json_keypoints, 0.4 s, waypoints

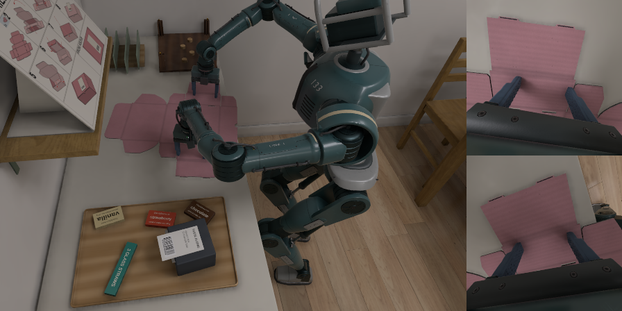R 500 -276 16, 1 0 -100, -100 -1 -1, 83. L 494 77 15, 0 0 -100, 100 -1 0, 84. Base. Camera 309 908 953, 3 -67 -74, -99 -11 6
{"right": {"points": [498.8, -275.8, 135.6, 552.0, -275.2, 16.3, 448.6, -276.0, 15.0]}, "left": {"points": [494.4, 76.6, 135.0, 546.5, 76.0, 15.0, 442.4, 77.3, 15.0]}, "base": [0.0, 0.0, 0.000]}

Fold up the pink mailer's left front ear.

{"right": {"points": [489.7, -273.9, 129.7, 543.4, -276.8, 10.5, 439.6, -270.6, 9.0]}, "left": {"points": [510.2, 78.3, 127.0, 562.9, 74.4, 7.4, 459.2, 82.9, 6.6]}, "base": [0.2, -0.4, -0.001]}
